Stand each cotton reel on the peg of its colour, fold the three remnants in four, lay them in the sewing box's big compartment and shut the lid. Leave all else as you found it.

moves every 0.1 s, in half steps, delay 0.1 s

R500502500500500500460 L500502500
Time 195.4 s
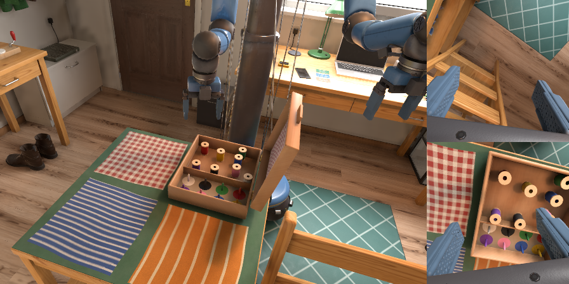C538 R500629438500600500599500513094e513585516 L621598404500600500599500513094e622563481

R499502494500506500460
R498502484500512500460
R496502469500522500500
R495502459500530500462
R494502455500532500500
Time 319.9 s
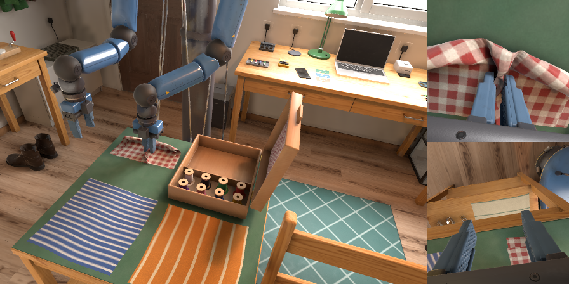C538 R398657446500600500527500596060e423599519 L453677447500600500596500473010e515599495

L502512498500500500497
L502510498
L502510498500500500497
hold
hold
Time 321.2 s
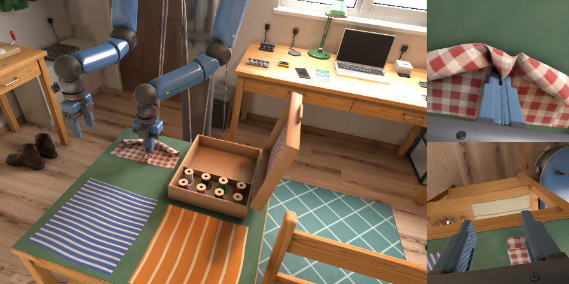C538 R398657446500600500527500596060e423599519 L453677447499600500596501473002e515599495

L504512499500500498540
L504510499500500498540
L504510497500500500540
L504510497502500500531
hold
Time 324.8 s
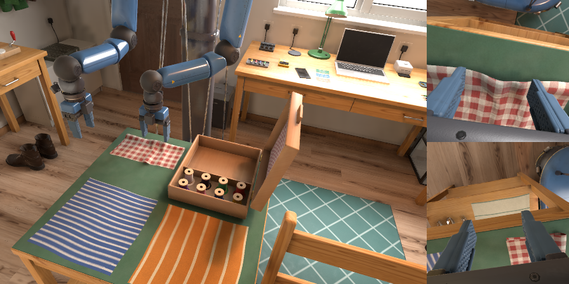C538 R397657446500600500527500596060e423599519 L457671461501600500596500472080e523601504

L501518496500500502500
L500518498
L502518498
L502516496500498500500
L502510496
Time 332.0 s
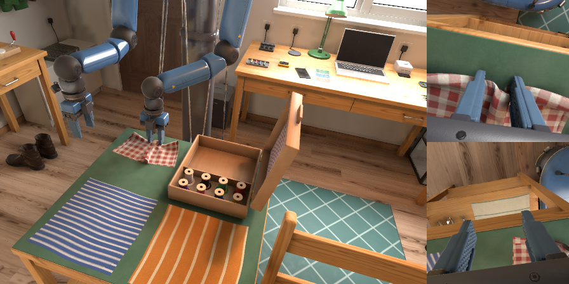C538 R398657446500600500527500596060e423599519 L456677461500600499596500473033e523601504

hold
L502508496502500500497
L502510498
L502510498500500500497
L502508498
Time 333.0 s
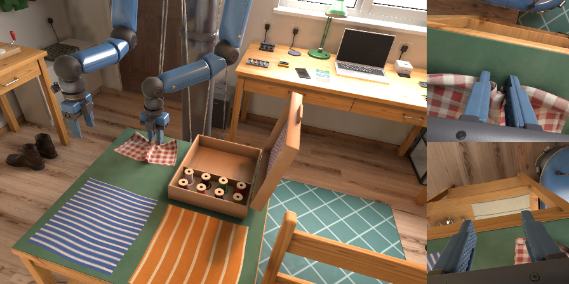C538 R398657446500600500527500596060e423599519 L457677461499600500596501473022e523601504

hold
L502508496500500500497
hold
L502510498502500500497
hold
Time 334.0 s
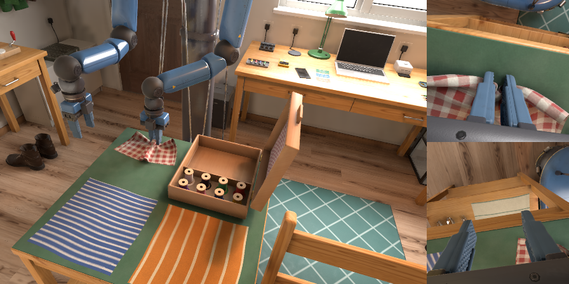C538 R398657446500600500527500596060e423599519 L456677461499600500596501473014e523601504

hold
L502508496502500500497
hold
L502510498
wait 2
L502508498
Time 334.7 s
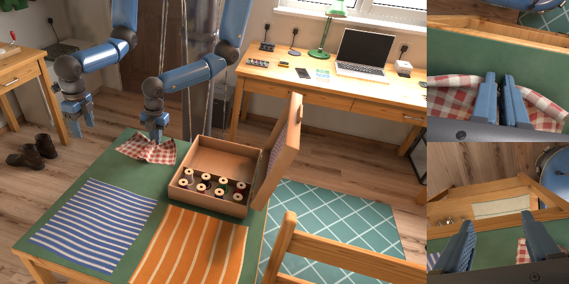C538 R398657446500600500527500596060e423599519 L457677461499600500596501473010e523601504

hold
L502508498500500498497
L502508498500500500506
L502508498502500500500
hold
L502508496502500500506
hold
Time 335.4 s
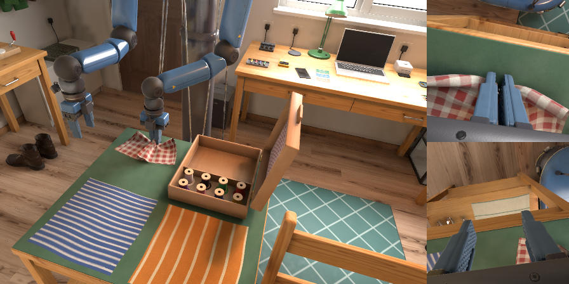C538 R398657446500600500527500596060e423599519 L456677461499600500596500473009e523601504

hold
hold
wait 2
L502500496500500500490
L501494494
L501488490
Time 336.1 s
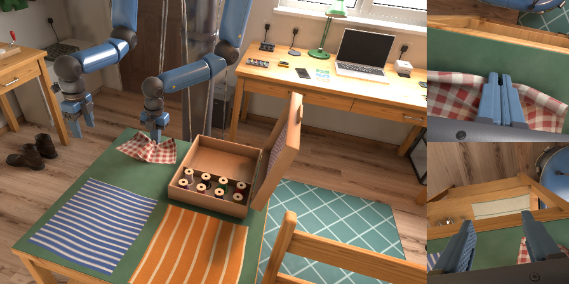C538 R398657446500600500527500596060e423599519 L457676461499600500596501473003e523601504

L500482488
L499478490500500498500
L499476490
L499478490
L500478488
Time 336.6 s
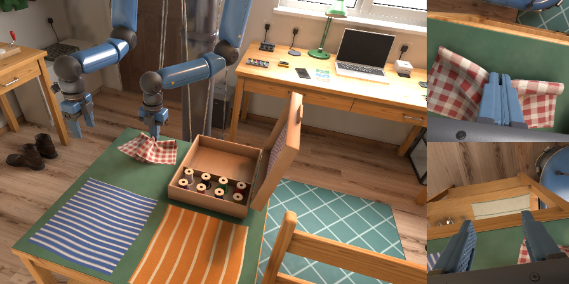C538 R397657446500600500527500596060e423599519 L456670459500600500596500473003e522601503

L500478488
L499480490
L499484490
L499488492
L501494494
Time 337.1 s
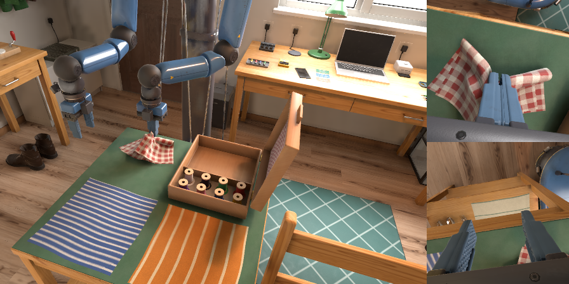C538 R398657446500600500527500596060e423599519 L456664457500600500596500473003e522601502

hold
hold
hold
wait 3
L502510500
L504518502
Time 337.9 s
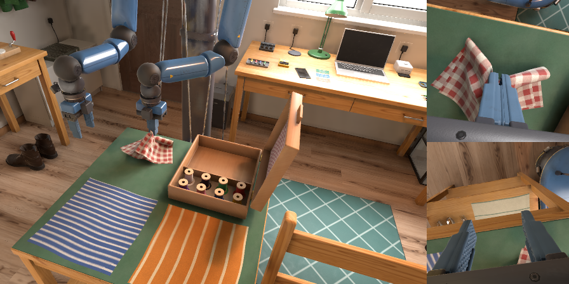C538 R397657446500600500527500596060e423599519 L456663456500600500596500473003e522601502

L503524506
L505528509
L505530509
L505530509
L505530511
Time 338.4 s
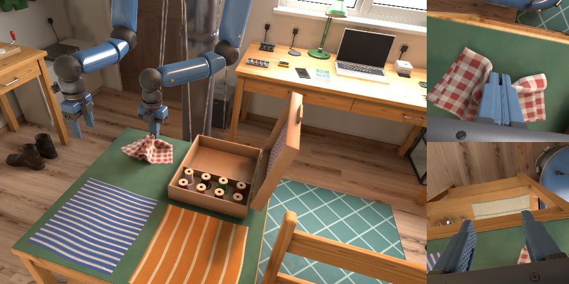C538 R397657446500600500527500596060e423599519 L456669459500600500596500473003e523601503

L505530509
L503526506
L501518504
L504512501
hold
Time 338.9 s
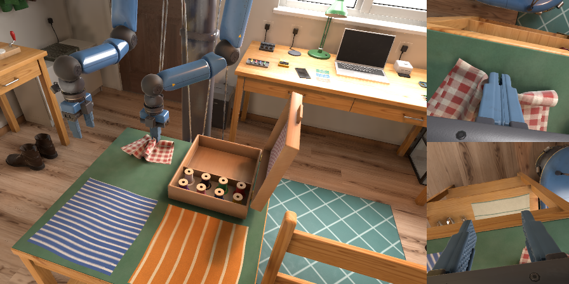C538 R397657446500600500527500596060e423599519 L457675462500600500596500473003e523601504

L502506498
hold
hold
hold
hold
L502508498
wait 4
L502502498502500500527
L504500499
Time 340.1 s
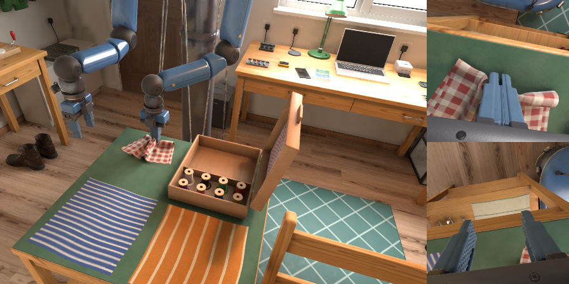C538 R398657446500600500527500596060e423599519 L457675462500600499596500473003e523601504

L504500499
L502500498
hold
hold
hold
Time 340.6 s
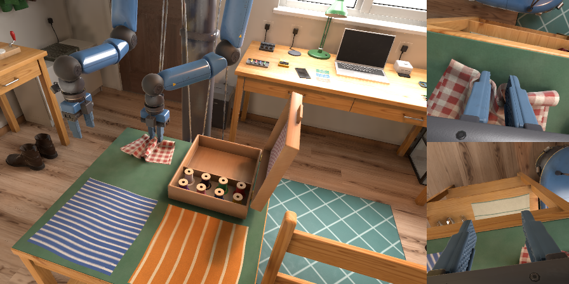C538 R397657446500600500527500596060e423599519 L457674462500600500596500473022e524601505

hold
hold
L504484501
L505464505502502500500
L509456505500508500500
L513458506498514498500
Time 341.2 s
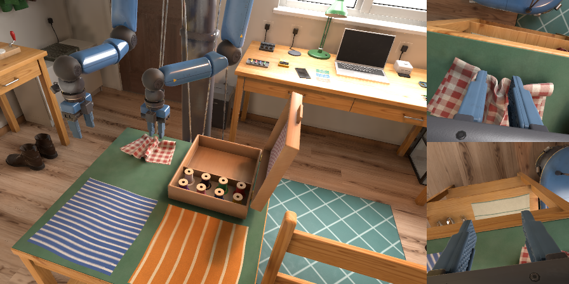C538 R397657446500600500527500596060e423599519 L457668463500600500596500471030e525602506

L514474502498524498500
L515492496498532498500
L515500494496536498500
L515500492496536498500
L515498492496536498500
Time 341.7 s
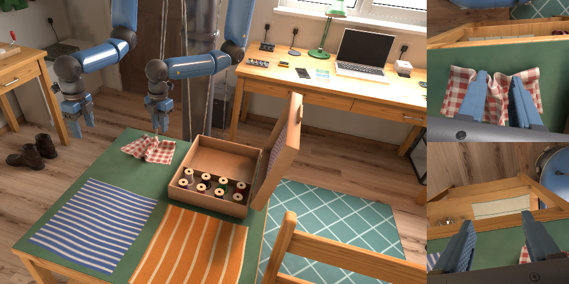C538 R397657446500600500527500596060e423599519 L461663464501600497584497447030e529602508

L517498494496538498500
L517500496496538498500
L515500494496536498500
L515498492496536498500
L515498494496536498500
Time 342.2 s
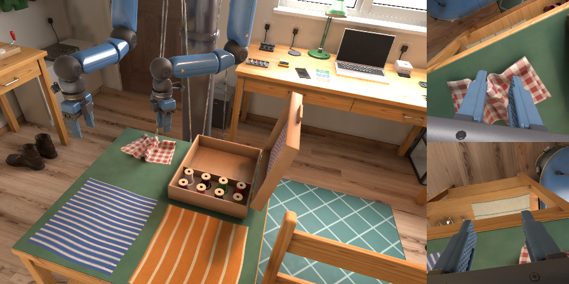C538 R398657446500600500527500596060e423599519 L465662463502600493563493423030e532602510

L515500494496536498500
L515498494496536498500
L517498494496536498500
L515498494496536498500
L515500494496536498500
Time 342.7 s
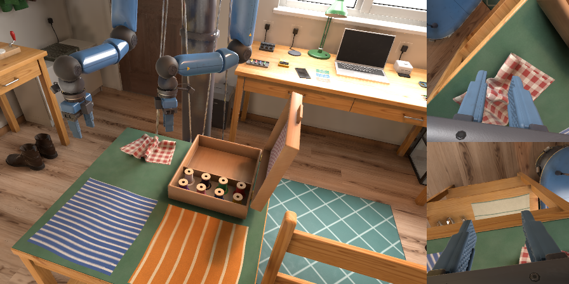C538 R397657446500600500527500596060e423599519 L469660462501599488529488405030e536602513

L515500494496536498500
L515498494496538498500
L515498494496538498500
L515500494496536498500
L515500494498534498500
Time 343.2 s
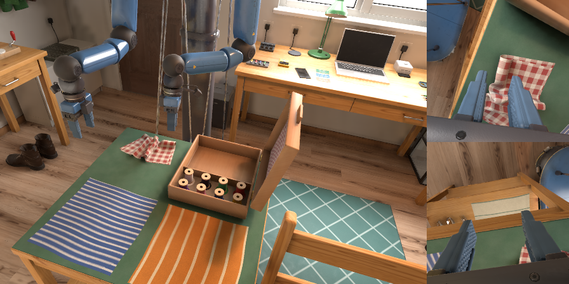C538 R397657446500600500527500596060e423599519 L473659462498599484493484402030e540602516

L513500494498530498500
L509500495498522498500
L505502495498510500500
hold
hold
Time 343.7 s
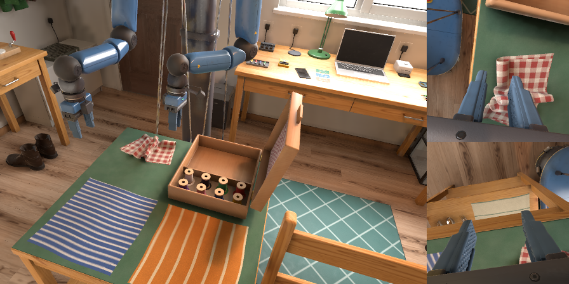C538 R397657446500600500527500596060e423599519 L475658461496598483473482405030e542601519

L499508494504498499510
L497514492506494499500
L493518489508490499500
L489522489512488500500
L490524487512488498500
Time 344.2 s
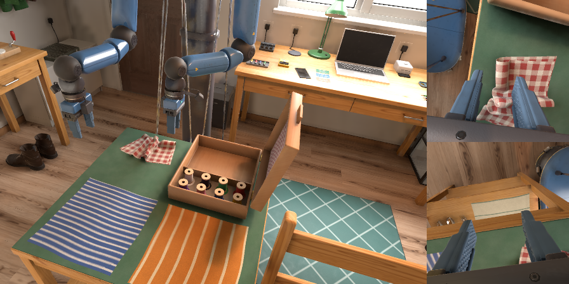C538 R398657446500600500527500596060e423599519 L473661460497599487478487403040e539602517

L490524487512488498500
L490522487512488500500
L489522489512488500500
L493528489508490499500
L497532492506494499500
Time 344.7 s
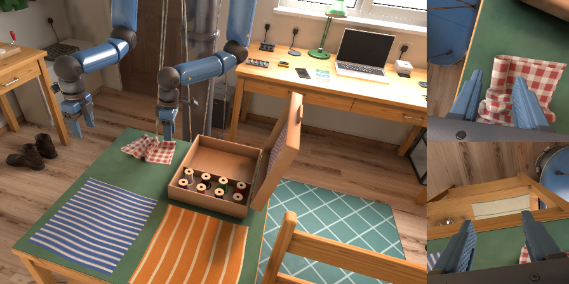C538 R397657446500600500527500596060e423599519 L470667457499600499490499401040e532602510

L499536494
L501538496
L500534498
L500524498
L502514496
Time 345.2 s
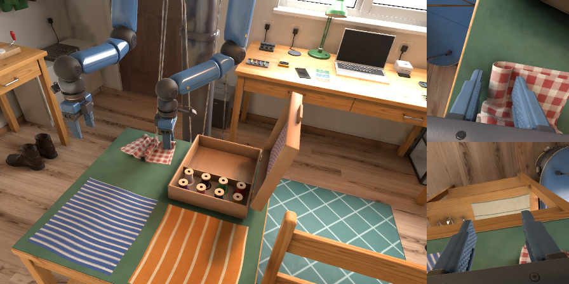C538 R397657446500600500527500596060e423599519 L469675457500600501492501400040e529602508

hold
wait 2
L500504498500500500493
hold
hold
L502502496
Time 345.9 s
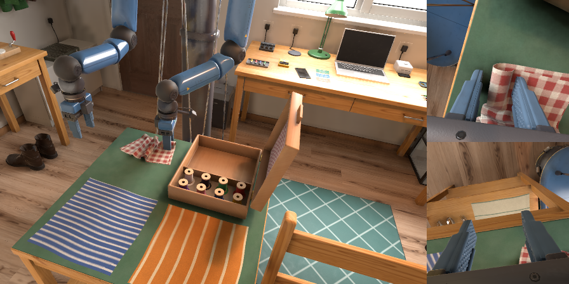C538 R397657446500600500527500596060e423599519 L469676457500600500492500400040e529602507

hold
L502504496500500500493
L501504496
L501504496500500500493
hold
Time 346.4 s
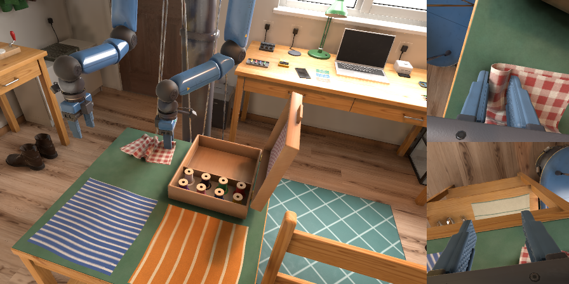C538 R397657446500600500527500596060e423599519 L470676457500600500492500400026e529602508

L502502498502500500493
hold
L501504496500500500496
hold
L502504496500500500497
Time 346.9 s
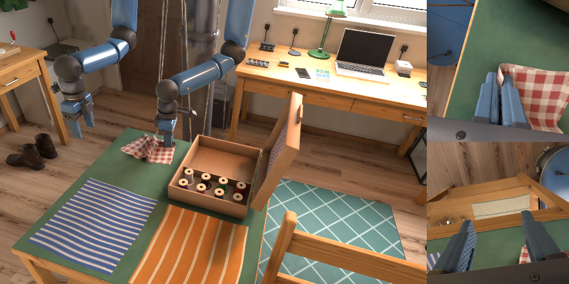C538 R397657446500600500527500596060e423599519 L469676457500600500492500400006e529602507

hold
L502506498
hold
L502506498500500500497
hold
hold
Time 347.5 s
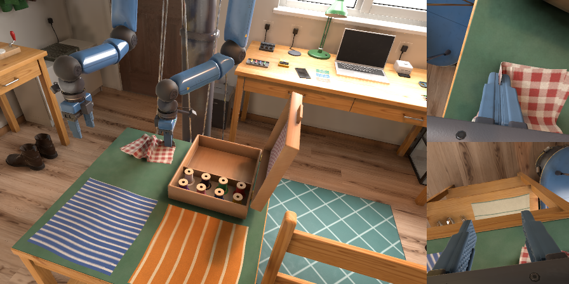C538 R397657446500600500527500596060e423599519 L469676457500600500492500400002e529602508

L508506497502504500504
L515504496502506500500
L523504497502506498500
L527504495500508498500
L527502495500510500500
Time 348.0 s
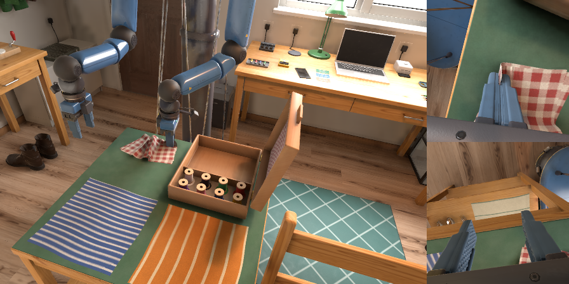C538 R397657446500600500527500596060e423599519 L472676457500600501488501401002e530602509

L525500495500510500500
L525500493500510500500
L525502493500510500500
L521502495500508498500
L517502496500506498500
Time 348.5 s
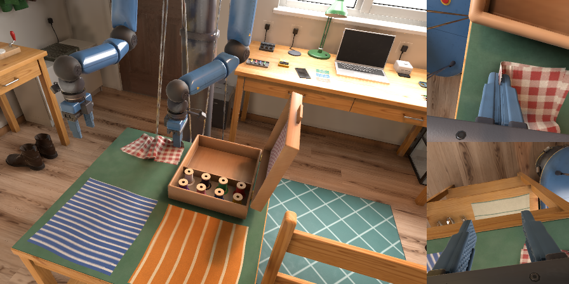C538 R398657446500600500527500596060e423599519 L479675456500600500479500402002e533602512

hold
L504504497
hold
hold
L501504496502502500538
hold
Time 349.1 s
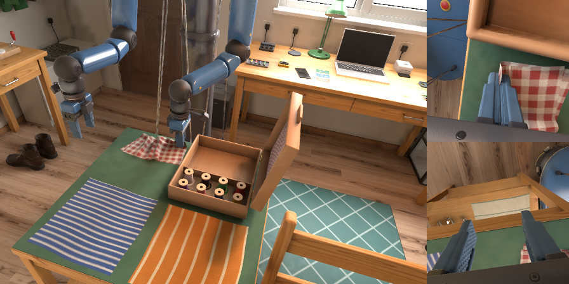C538 R397657446500600500527500596060e423599519 L481675456501600500476500403002e534602512

L502502496500500500500
hold
hold
hold
hold
